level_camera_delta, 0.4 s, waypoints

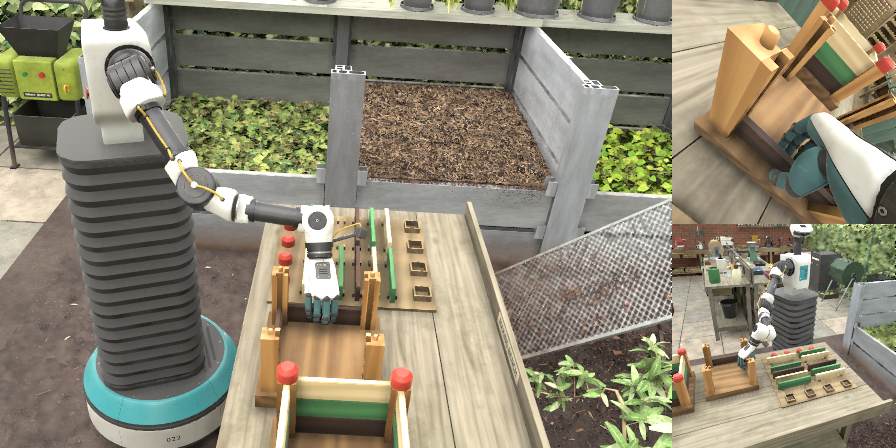R 31 974 1152, 0 100 6, 16 6 -99, 28, tips 15 25 124, 21 68 125, 4 67 125, -12 62 121, -28 64 109. Base. Camera 1045, 3 53 85, 100 -5 0

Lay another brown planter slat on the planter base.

R500498500500500500499t500501500i500500500m500502500r500507500l500506500 B500500500
